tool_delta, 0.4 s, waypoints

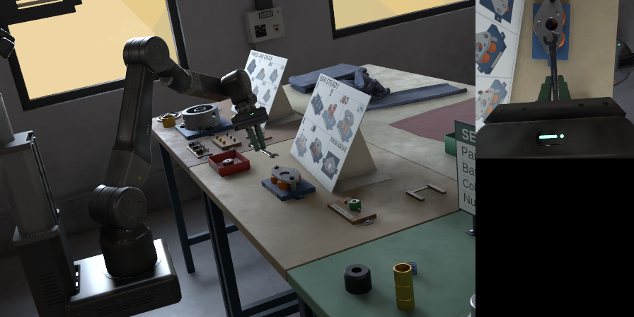R -28 592 1781, 18 91 -38, -90 -1 -44, 12. Base. Camera 697, -6 33 94, 99 17 0

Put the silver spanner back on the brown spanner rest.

R655510560515493458488 B500500500
